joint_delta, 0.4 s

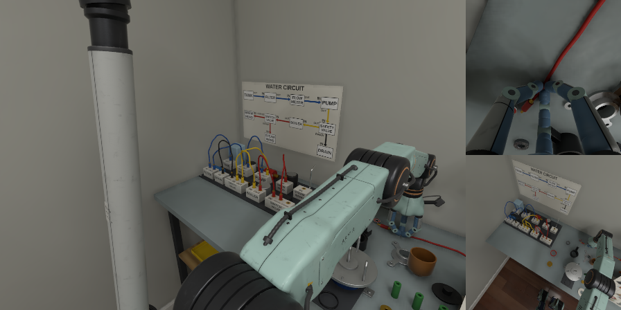R joints 2 68 34 0 67 168, 694 -25 15, 4 -1 -100, -98 -18 -4, 3, tips 0 -9 148, 8 6 147, -7 6 147. Torso joints 274. Base. Camera -151 -149 590, 61 70 -38, 73 -68 -5

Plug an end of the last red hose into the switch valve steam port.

R500476510500515498519t500525484i473483478m524484479
